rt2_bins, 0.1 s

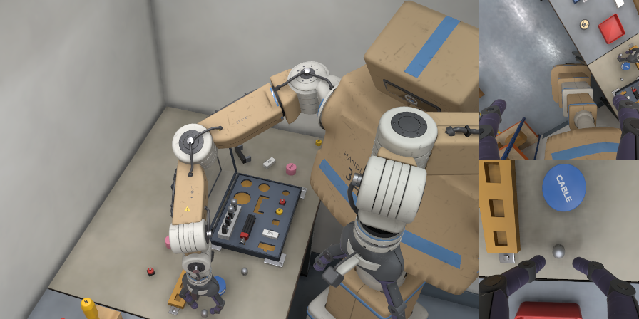R 398 -247 44, 0 0 -100, -52 86 0, 33, tips 0 -25 146, 0 24 147. L 378 143 581, 2 0 -100, 0 -100 0, 126, tips 0 75 146, 0 -74 147. Base. Camera 766 337 1275, -46 -53 -71, -75 66 -1

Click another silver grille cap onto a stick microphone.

0 128 127 125 127 127 128 189 128 128 128 128 128 128 128 128 128 128 128 128 0 128 128 128 128 128 128 128 128 128
